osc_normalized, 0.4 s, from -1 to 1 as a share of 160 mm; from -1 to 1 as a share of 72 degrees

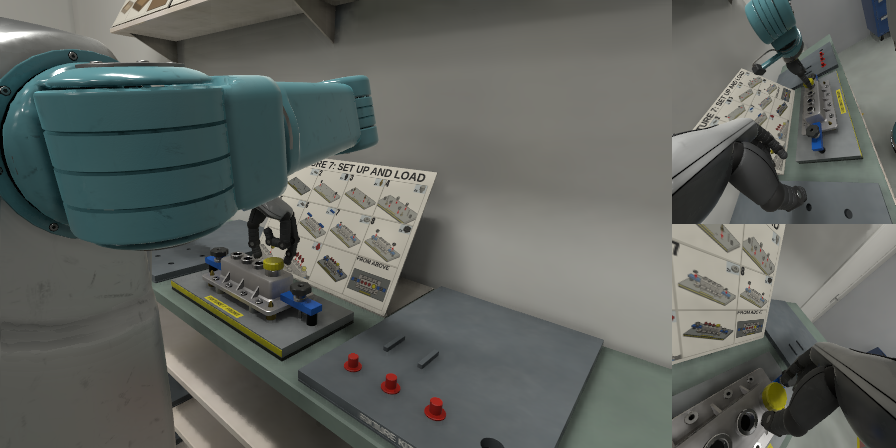R 441 -25 119, 0 0 -100, 12 -99 0, 30, tips 15 16 124, 15 78 125, 6 44 74. L 492 273 174, 0 -1 -100, -40 92 0, 30, tips 15 -16 124, 15 -78 125, 7 -44 74. Base. Camera -76 -456 355, 84 49 -25, 51 -86 4

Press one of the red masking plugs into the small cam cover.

[0.080, -0.193, 0.098, 0.000, -0.001, 0.306, 0.36, 0.000, 0.000, 0.000, 0.000, 0.000, 0.000, 0.000, 0.000, 0.000, 0.000, 0.000, 0.000, 0.000, 0.000, 0.000, 0.39, 0.000, 0.000, 0.000, 0.000, 0.000, 0.000, 0.000, 0.000, 0.000, 0.000, 0.000, 0.000]
